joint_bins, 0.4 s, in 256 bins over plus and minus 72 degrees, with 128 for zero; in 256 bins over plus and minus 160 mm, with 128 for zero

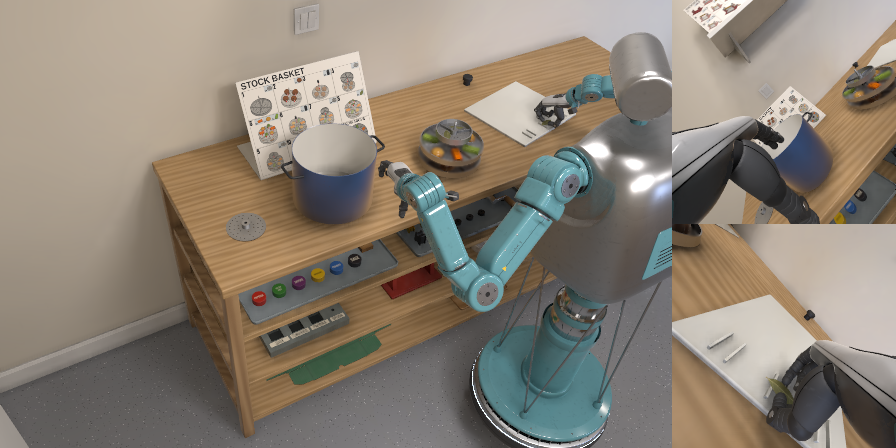R joints 83 60 -99 95 53 -37 43, 564 -316 853, 2 0 -100, 98 20 2, 7, tips 17 30 106, 18 60 108, 6 43 70. L joints -13 44 81 122 90 -97 -18, 293 520 1092, 34 -6 -94, -92 16 -34, 96, tips 15 12 123, 21 -106 124, 4 -106 125. Torso joints 298. Base. Camera -630 1244 2128, 61 -37 -70, -49 -87 3

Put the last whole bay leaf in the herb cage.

129 129 129 129 130 127 127 11 128 128 128 128 128 128 128 128 128 128 128 128 128 128 128 128 255 128 128 128 128 128 128 128 128 128 128 128 128 128
